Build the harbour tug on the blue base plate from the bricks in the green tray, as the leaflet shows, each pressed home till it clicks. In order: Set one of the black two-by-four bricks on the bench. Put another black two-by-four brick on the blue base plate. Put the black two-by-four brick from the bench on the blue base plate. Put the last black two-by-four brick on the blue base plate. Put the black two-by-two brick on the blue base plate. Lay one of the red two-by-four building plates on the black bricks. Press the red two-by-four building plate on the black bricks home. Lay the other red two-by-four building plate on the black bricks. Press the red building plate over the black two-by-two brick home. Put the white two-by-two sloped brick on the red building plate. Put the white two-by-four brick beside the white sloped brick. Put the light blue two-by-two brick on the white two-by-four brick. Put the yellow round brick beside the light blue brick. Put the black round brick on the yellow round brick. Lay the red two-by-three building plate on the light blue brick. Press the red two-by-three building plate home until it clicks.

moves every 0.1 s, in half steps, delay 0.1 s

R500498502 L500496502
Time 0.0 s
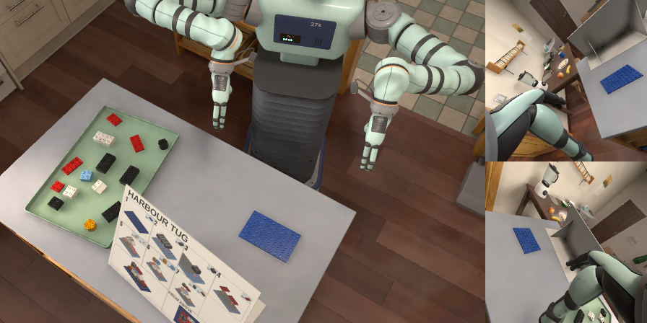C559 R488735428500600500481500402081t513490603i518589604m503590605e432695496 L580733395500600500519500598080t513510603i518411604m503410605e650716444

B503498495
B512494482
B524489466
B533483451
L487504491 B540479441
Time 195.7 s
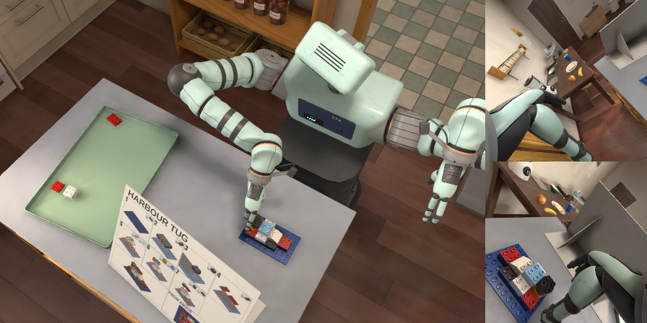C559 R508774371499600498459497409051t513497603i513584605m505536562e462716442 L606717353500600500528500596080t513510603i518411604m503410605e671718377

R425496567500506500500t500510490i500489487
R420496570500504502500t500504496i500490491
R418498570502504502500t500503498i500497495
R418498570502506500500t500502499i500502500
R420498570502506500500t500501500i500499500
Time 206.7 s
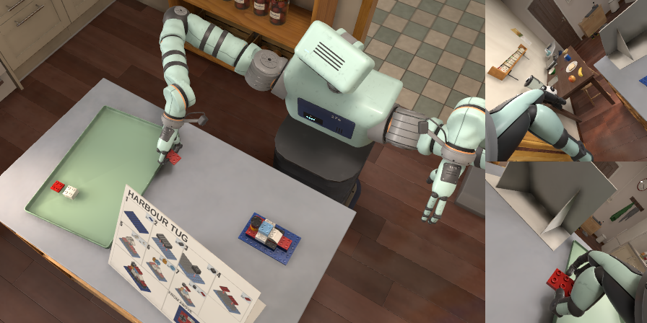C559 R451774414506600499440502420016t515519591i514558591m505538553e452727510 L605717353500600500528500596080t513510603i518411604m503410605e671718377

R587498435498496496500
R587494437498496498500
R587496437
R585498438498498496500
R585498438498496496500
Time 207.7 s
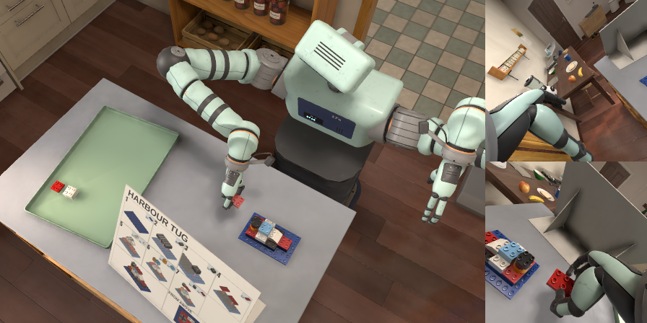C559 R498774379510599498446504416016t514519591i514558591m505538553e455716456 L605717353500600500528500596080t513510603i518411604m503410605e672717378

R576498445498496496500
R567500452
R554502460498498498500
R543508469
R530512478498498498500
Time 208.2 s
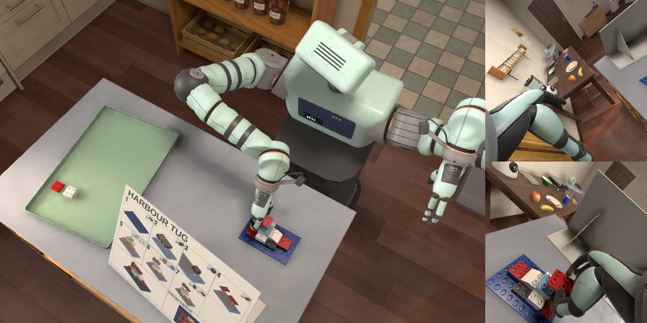C559 R517775365512599499448505415016t514519591i514558591m505538553e468715435 L606717353500600500528500596080t513510603i518411604m503410605e672717378

R517516490
R508512497
hold
R498498502
R498498504
hold
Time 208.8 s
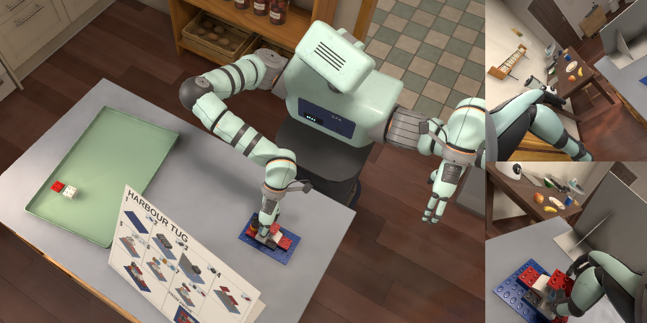C559 R521779362512599498448505415016t514519591i514558591m505538553e472717430 L606717353500600500528500596080t513510603i518411604m503410605e672717378

R498500502495500495500
R494504503488498487500
R495508505484498482500
R495512507482498480500
R497512506484498484500
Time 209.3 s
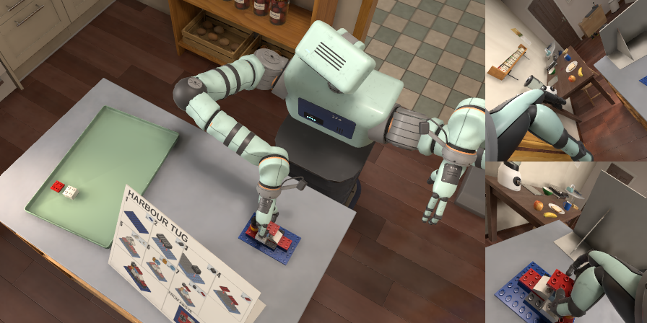C559 R521781362522597489449502414016t514519591i514558591m505538553e467721433 L606717353500600500528500596080t513510603i518411604m503410605e672717378

R498508504491500491500
R498506502
R498502504
R496500504
R496500504
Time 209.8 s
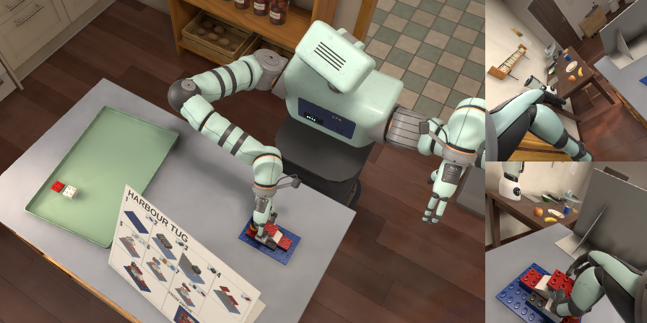C559 R520783362528595484450500414016t514519591i514558591m505538553e463725436 L606717353500600500528500596080t513510603i518411604m503410605e672717378

hold
hold
hold
hold
R498496504
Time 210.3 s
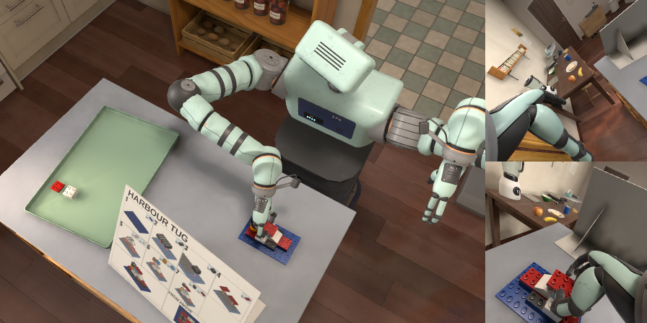C559 R520783362528595484450500414016t514519591i514558591m505538553e462726436 L606717353500600500528500596080t513510603i518411604m503410605e672717378

R496498504
R496498504
hold
hold
R498496502500500498500
R498494502501500494500
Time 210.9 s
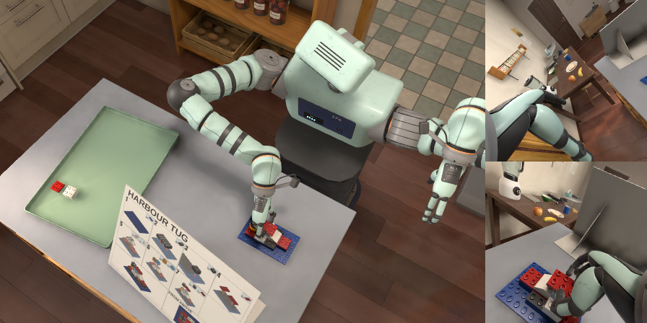C559 R519783363528595484450500414016t514519591i514558591m505538553e462726436 L606717353500600500528500596080t513510603i518411604m503410605e672717378

R498496502
R500500504
R500502504
hold
Rt499510495i502490496
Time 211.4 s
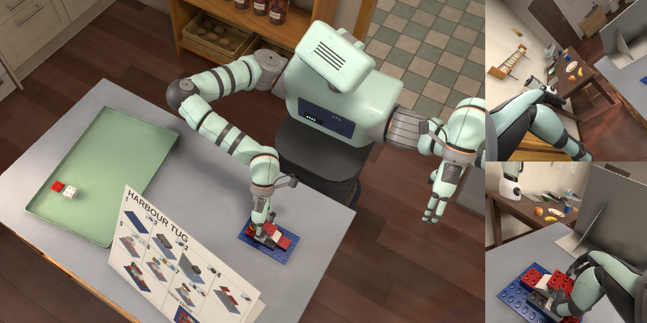C559 R519783363530594485450502414016t514519591i514558591m505538553e461726437 L606717353500600500528500596080t513510603i518411604m503410605e672717378

hold
hold
Rt500505498i501494498
R500498502t500500501i499500500
R500496502t500499500i500501500
Rt500498500i500502500
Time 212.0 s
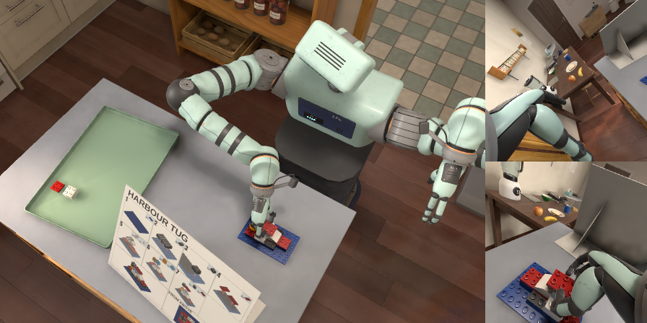C559 R519783363530594485449502414017t514519591i514558591m505538553e461726437 L606717353500600500528500596080t513510603i518411604m503410605e672717378

Rt500497500i500503500
R500494504t499494500i499507500m500499503
R500484504502500504500m500500505
R501474506507500507500m500500505
R504476514514498515500t500499499m500500505
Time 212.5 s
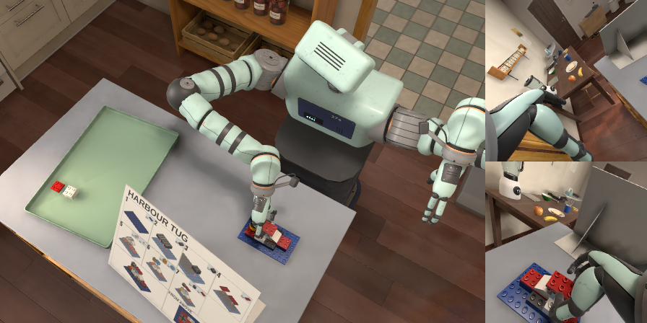C559 R519782363529595486450503414026t513513591i514565591m505537556e462725437 L605717353500600500528500596080t513510603i518411604m503410605e672717378

R506484519520498520500m500500505
R507492523523498522500m500499504
R505496526523498522500
R505498522520498518500m500500501
R504502516516498514500
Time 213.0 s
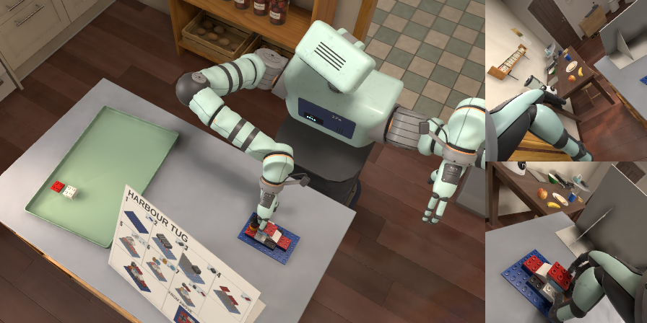C559 R520779368511599505450510414026t513513590i513566591m505536562e469716433 L606717353500600500528500596080t513510603i518411604m503410605e672717378

R501506510
R501508506502500502500
R498508504
R498508502
R500508502
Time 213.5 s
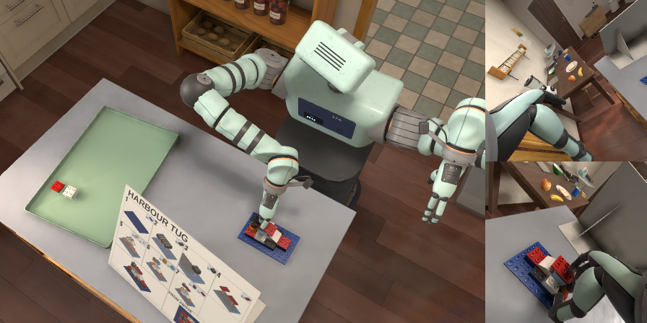C559 R520782370506599510450512414026t513513590i513566591m505537562e473715431 L606717353500600500528500596080t513510603i518411604m503410605e672717378

R500510502
R498514504
R498518504502500500500
R498518502i499501502
R498518504
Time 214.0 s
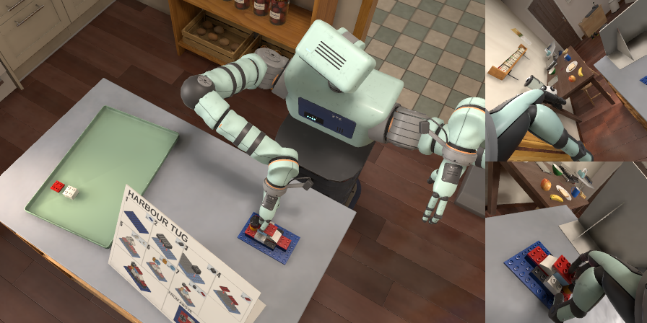C559 R521784370505599509450511414025t513513590i514564589m505537562e473716430 L606717353500600500528500596080t513510603i518411604m503410605e672717378

R498518504
Ri499503504
hold
Ri499504505
hold
R498512504i498505505
R498504504i498505506
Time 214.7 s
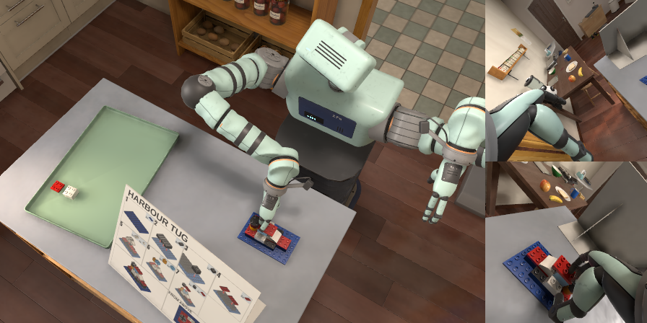C559 R520784370505600508450509414025t513513590i514564589m505537562e473716430 L606717353500600500528500596080t513510603i518411604m503410605e672717377

R498498504
R498492504i498506505
R498482504
R498470504i499506502
R498458504500500500500i500501498
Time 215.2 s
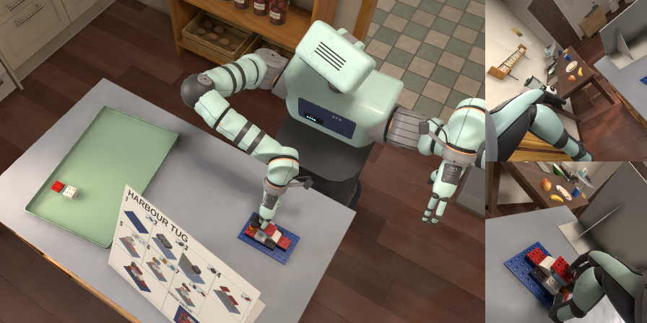C559 R521781370506599510450512414027t513513590i512568595m505537562e473715431 L606717353500600500528500596080t513510603i518411604m503410605e671717377

R499448506496500502500i501497496
R494432515494500503500i501496496
R485420524492500503500
R474422535493500505500
R469434544493500505500
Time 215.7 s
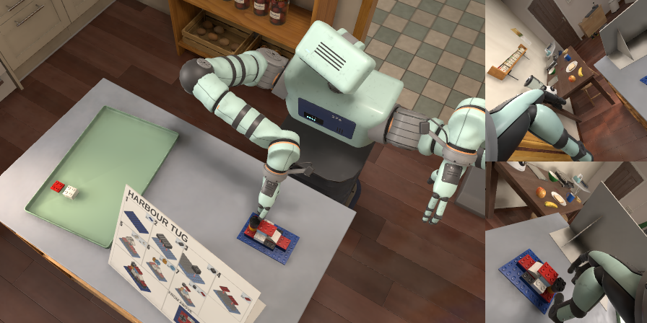C559 R519766372504600506450507414026t513513590i513566591m505537562e472707438 L606717353500600500528500596080t513510603i518411604m503410605e672717378

R467448544495500505500
R470460540496500504500
R475470531496500502500
R483478524
R492488515
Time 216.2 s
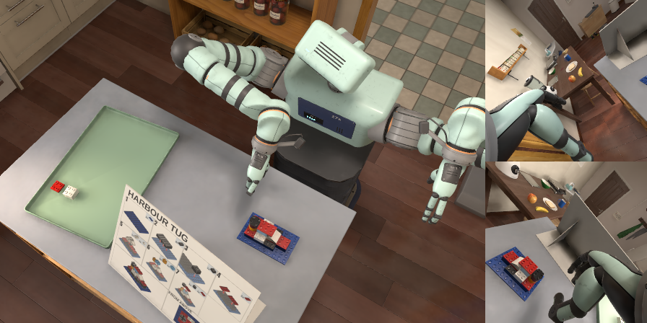C559 R511753382501600500450500413026t513513590i513566591m505537562e466701453 L606717353500600500528500596080t513510603i518411604m503410605e672717378

hold
R498498502
hold
hold
hold
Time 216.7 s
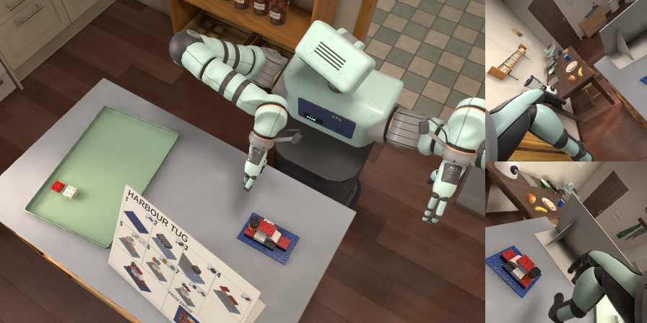C559 R509752384500600500450501413026t513513590i513566591m505537562e465701455 L606717353500600500528500596080t513510603i518411604m503410605e672717378

hold
hold
hold
hold
hold
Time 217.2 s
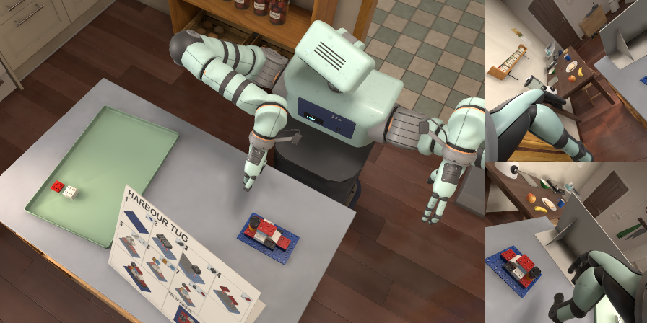C559 R509752384500600500450501413026t513513590i513566591m505537562e466701455 L606717353500600500528500596080t513510603i518411604m503410605e672717378

hold
hold
hold
hold
hold
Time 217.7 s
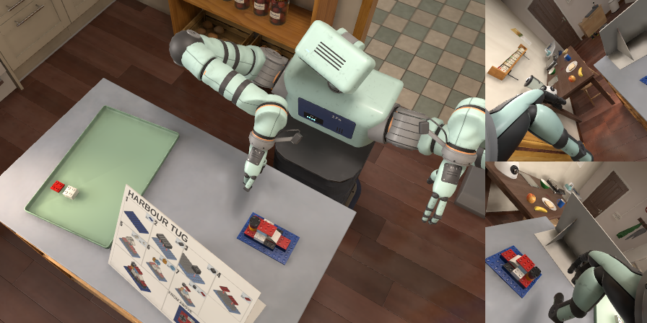C559 R509752384500600500450501413026t513513590i513566591m505537562e466701455 L606717353500600500528500596080t513510603i518411604m503410605e672717378

done
